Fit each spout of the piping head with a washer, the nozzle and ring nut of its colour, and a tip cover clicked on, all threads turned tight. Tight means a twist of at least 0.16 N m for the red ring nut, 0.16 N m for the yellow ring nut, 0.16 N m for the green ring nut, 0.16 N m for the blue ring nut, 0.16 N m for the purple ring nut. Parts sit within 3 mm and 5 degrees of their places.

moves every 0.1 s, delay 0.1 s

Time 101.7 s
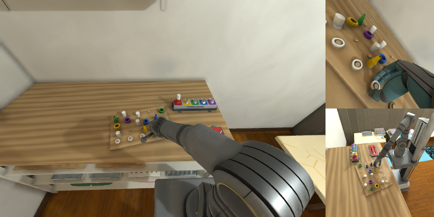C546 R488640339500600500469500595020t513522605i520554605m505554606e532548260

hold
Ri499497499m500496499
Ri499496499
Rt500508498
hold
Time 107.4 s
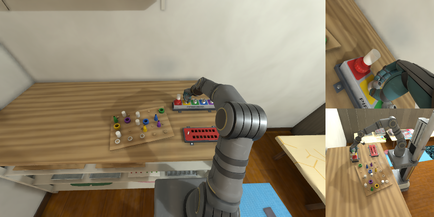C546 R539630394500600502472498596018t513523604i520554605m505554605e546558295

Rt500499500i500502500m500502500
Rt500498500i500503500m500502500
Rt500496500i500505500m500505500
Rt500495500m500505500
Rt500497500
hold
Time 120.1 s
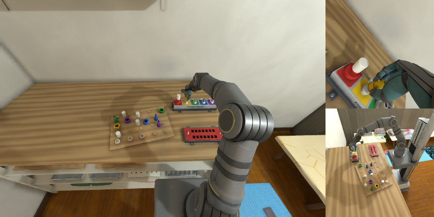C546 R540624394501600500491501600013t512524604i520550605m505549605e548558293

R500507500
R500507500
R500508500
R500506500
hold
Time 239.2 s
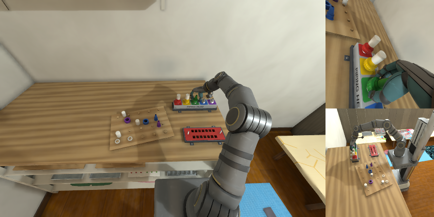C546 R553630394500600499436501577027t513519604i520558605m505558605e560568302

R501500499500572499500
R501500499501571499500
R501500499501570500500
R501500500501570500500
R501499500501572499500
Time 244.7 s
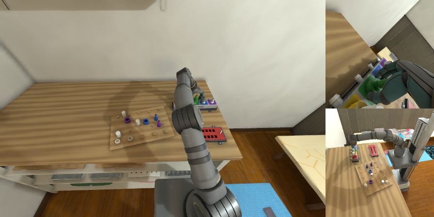C546 R554629394500600500597500526034t514515605i521562605m505561606e520573307

R499502498500427500500t499498499
R499502499500427501500
R499501499501428500500t499500500i499500500m501501500
R500499500501429500500
R501497500502430500500t500501500
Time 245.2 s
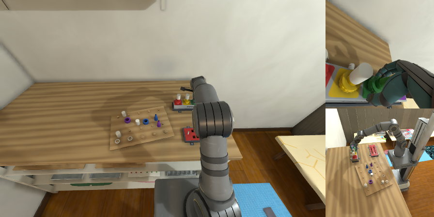C546 R553631394499600498543502590039t513513604i520565605m505565606e531560297

R501496502502430501500t500501500
R502495502502428501500
R501496502502427502500t500504500i500496500m500495500
R502496502502426503500t500505500m500494500
R502497501501434504500i500496500
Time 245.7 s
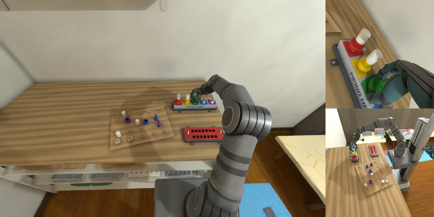C546 R553630394503600498453503588035t513515604i520563605m506563606e553562297

R503498500501454503500t500504500i500496500m500494500
Rt499499500i500496500m500494500
Ri500498500m500499499
Rt500507499m500496498
Rt501515497i499495499m499493497
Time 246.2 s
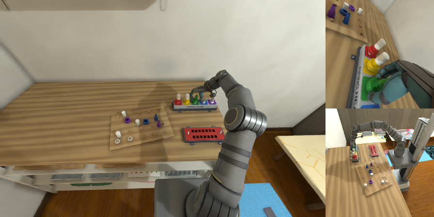C546 R553630394501600501417500555031t513516605i520560605m506559606e562573305

Rt501520495i499491498m499490496
R501500500499508501500m500489496
R500500500499528500500t501518495i499489497m500488496
R500500500500548500500t501513497i499492498m500490497
R500500499500564500500t501512497m500491497
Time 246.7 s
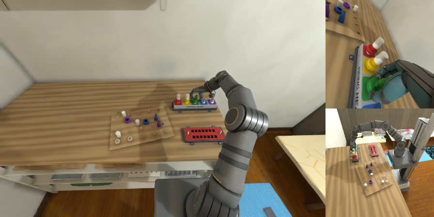C546 R553630394500600499424500565027t512519604i520559605m505558605e561572305

R501500499500570500500t502513497i499493499m500492498
R501501499500572500500t502516496m500491497
R501501499501572500500t503518495i499491498m499490496
R501501499501571500500t503519495m499489496
R501500499501571500500i498490497
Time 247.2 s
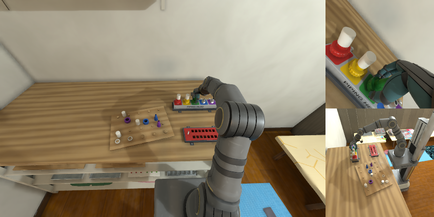C546 R553630394500600498505502600027t512519604i520559605m505558605e546559295

R501499500501572499500
R501499500501573498500
R501499500501574497500
R501499500500574497500
R500498500500572497500
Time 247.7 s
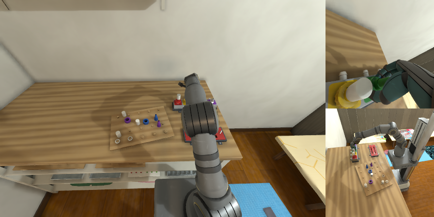C546 R554630394498600500583502555027t513519604i520559605m505557605e525564300

R500499501500568498500t501516496i499492498m500492497
R500499500500551498500t500507499i500497500m500497499
Rt501500500i500501500m500501500
R500499499499498499500t502500500i500502500m500501500
R500500499499471500500t502499500i500503500m500502500
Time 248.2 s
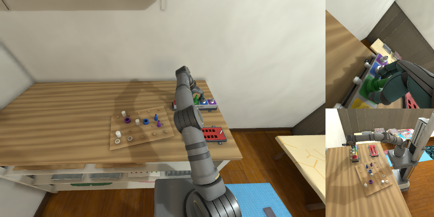C546 R554630394500600501599500487029t511516605i520559605m504559605e523584316

R499500499499449500500t502499500i500503500m500502500
R500500498499437500500t501497500i500504500m500504500
R499501498500430500500i500502500m500503500
R499501498500428500500
R499502499501427501500i500501500m500502500
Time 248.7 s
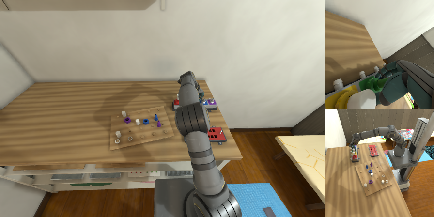C546 R554630394499600499580501560037t513513605i520563605m504563605e524565301

R499500499501428500500t500501500m501502500
R500499500501429500500
R501497501502430500500i500501500
R502496502502430500500
R502496502502428501500
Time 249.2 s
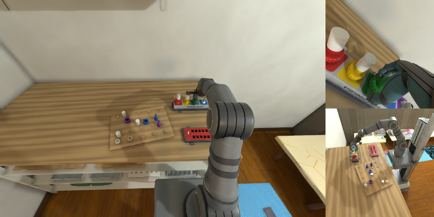C546 R553631394501600497508503600038t513514605i520564605m505565605e540558295

R501496502502427502500t499505500i500496500m500495500
R501496502502426503500
R502497501501434504500t500505500i500496500m500495500
R503498500501454503500t500500499i500496501m500494500
Ri500496501m500494500
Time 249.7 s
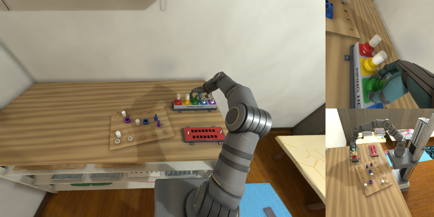C546 R553630394502600500425501566031t514517605i520560605m505560606e559568302

Rt499501500i500498500m500499500
Rt500507499i500497499m500497498
Rt501515497i499494498m500494497
Rt501520495i499491497m500490496
R501500500499508500500
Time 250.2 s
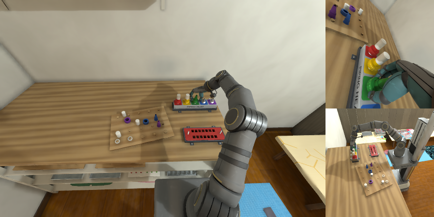C546 R553630394500600500416500555028t514519604i520559605m505559605e562573306

R500499500499528500500i499490497m500489496
R500499500500548500500t501516496i498491498m500490497
R500500499500564500500t501512498i498493499m500492498
R501500499500570500500t502515497i498493499
R501501499500572500500t503517496i499492498m499491497
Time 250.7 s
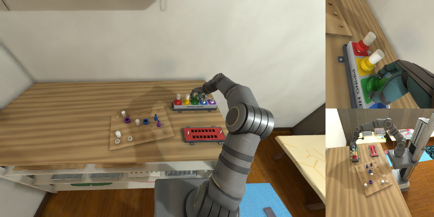C546 R553630394501600499451501587027t511518604i520559605m506558605e558565300

R501500499501567500500t506519495i499491498m499489496
R500499500500485500500
Rt510518496
R500499501i498490497m499487495
hold
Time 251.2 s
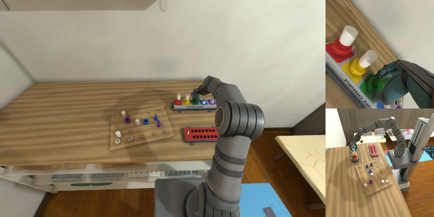C546 R554630394502600496483504599026t511520604i521559605m505559605e547559296

Rm500489496
R497499500502496501500
R498499499503503502500t501518495m500492497
R498499499504509502500
R498499499503512502500
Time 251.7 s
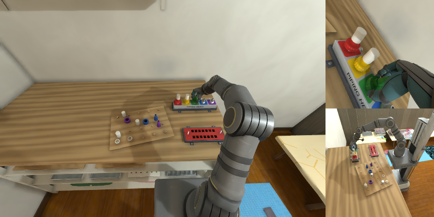C546 R554630394500600500467500595026t515519604i520559605m505557605e553561297

R498499500502514501500
R498499500501514501500
R498499500500514500500
R498499500500511500500
R498499501500508500500
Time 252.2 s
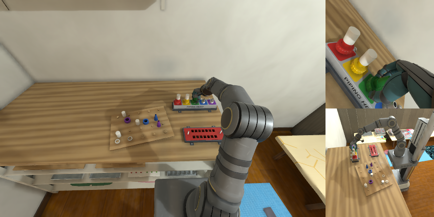C546 R554630394499600502485498599026t512519604i521559605m504557605e550559294

R498500501500506500500
R499500501500505500500
R499500501500505500500t507518495
R499500501500505500500
R499500501500505500500
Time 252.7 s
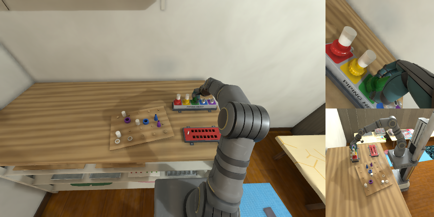C546 R554630394499600502494498600026t510519604i521559605m504557605e547558294

R499500501500505500500t509518495i497489497m501491497
R499500501500505500500
R499500501500505500500
R498500501500505500500
R500500500500499500500t511519495
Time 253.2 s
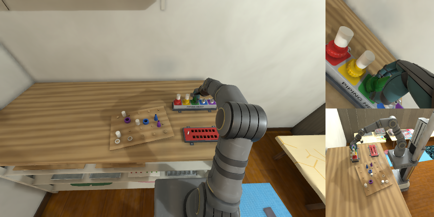C546 R554630394499600502500498600026t510519604i520559605m505557605e546558294

hold
hold
hold
hold
R500500500500500500500t507511498i499494499m500495499
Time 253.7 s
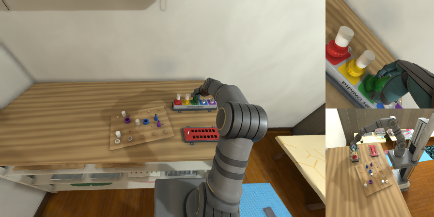C546 R554630394499600502498498600026t511519604i520559605m506557605e546558294

R500500500500499500500t501501500i500499500m500499500
R500499500t500499500i500501500m500501500
R500498500500499500500t500498500i500501500m500501500
R500491500t501498500i500502500m500502500
R500482500t501501500i499500500m500500499
R500469500t501500500i500501500m500500499
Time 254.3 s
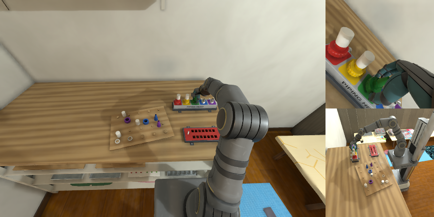C546 R554629394499600502497498600032t510516604i521561605m506559606e546558294

R498458499i500499500
R486453494500499500500t501500500m500502500
R471454488500497500500
R454468481500495500500t501501500
R442485476499494500500i500501500
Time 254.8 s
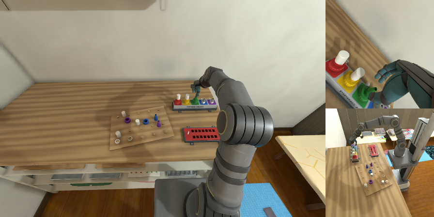C546 R549614392499600502495498600031t511517604i520560605m506560605e544555289

R435500472499494500500t501501500
R432509471499493500500
R431512471499493500500
R431514471499492500500
R431514471500493500500
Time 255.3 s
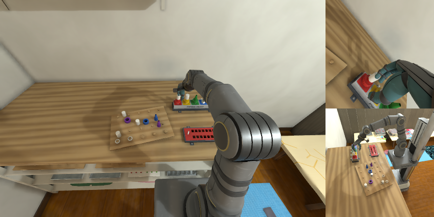C546 R524614382499600501487499599031t512517604i520561605m506561605e539551280

R431514470500493500500
R431514470500493500500
R431514471499493500500
R431514471499492500500
R431514471499492500500
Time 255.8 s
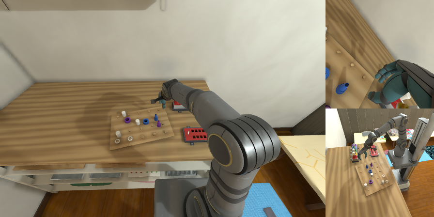C546 R498619371500600501477499597031t512517604i520561605m506561605e534550276

R432514471500493500500
R434514472500493500500
R441512475500494500500
R451511479499495500500
R464510485500496500500
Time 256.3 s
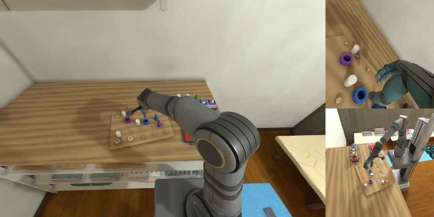C546 R472625361500600500468500595031t512518604i520561605m506561605e529551278

R476510489500497500500
R486507494
hold
hold
hold
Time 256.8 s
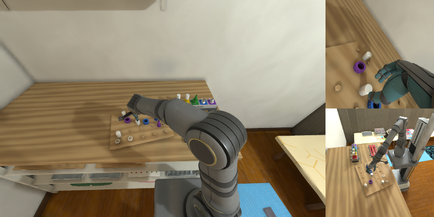C546 R464628357501600500465500594031t512517604i520561605m506561605e525552279

hold
hold
hold
hold
R502499501
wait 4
R501507500
R501514500
R501521500
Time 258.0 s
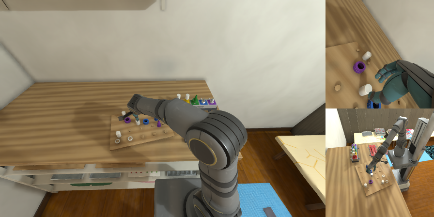C546 R464628357500600500466500594031t512518604i520561605m506561605e525552279

R501524501
R501522501499500501500
R501517501
R501510500
R501505500500500500500
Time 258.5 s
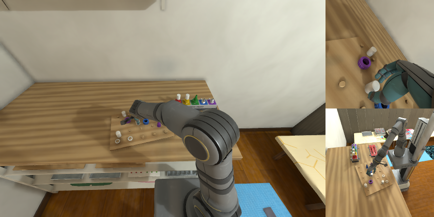C546 R464636357500600500466500594031t512518604i520561605m506561605e523554282

hold
Rt500503500i500497500m500498500
Rt500505500i500495500m500495500
hold
Rt500504500i499495500m500495500
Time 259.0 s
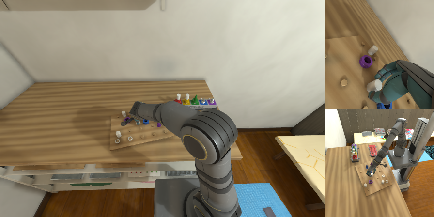C546 R464637357500600500465500594027t512520604i520559605m506559605e523554282

Rt500504500i499495500m500495500
Rt500504500i500495500m500495500
Rt500504500i500495500m500495500
Rt501503499i500498499m500499499
Rt501511497i499495498m499496498
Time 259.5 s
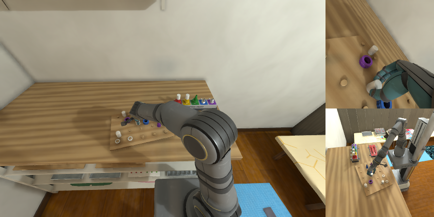C546 R464637357500600500466500594017t512523605i520553606m506553606e523554282

Rt502519493i498492497m499493496
Rt502520493i498491497m499492496
Rt502520493i498490497m500491496
Rt502518494
hold
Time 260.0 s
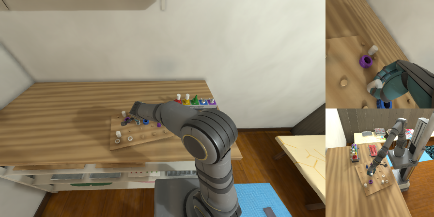C546 R464637357500600500466500594014t513526604i520553605m505552605e523554282

hold
R501492500
R502484501
R509474504
R518468507
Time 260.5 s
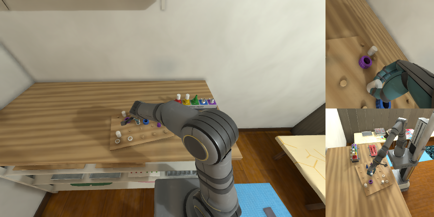C546 R464636357500600500466500594014t513525604i520553605m505552605e524554282

R533468514
R547471520
R558477524500500501500
R564480526
R566483527
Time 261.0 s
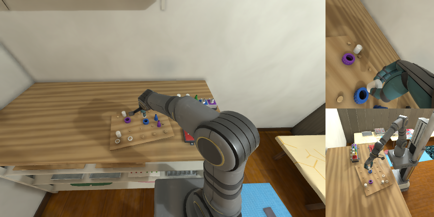C546 R476625362500600500466500594014t513525604i520553605m505552605e530551278

R567484528t501519494
R567484528
R567484528
R566484528501500500500
R566485527
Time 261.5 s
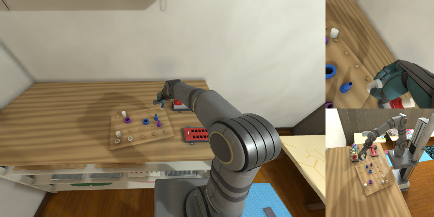C546 R501618372499600500466500594014t512525604i520553605m505552605e536550277

R567485528501501501500
R567484528
R567485528
R566485527
R566486527
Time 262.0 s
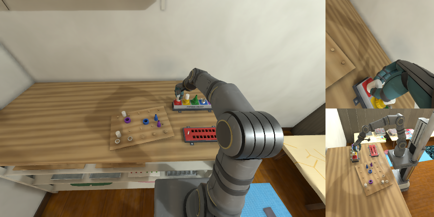C546 R526613383498600501467499594014t512526604i520553605m505553605e541552282

R564487526
R556494523
R546501519
R531509513
R518513507
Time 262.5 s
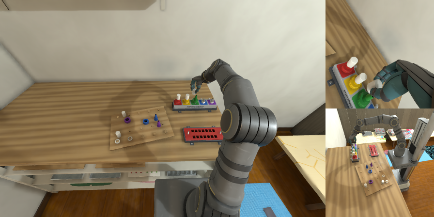C546 R549609392498600501466499594014t512526604i520553605m505553605e548557291

R508511503
hold
hold
hold
R500500500500500501500
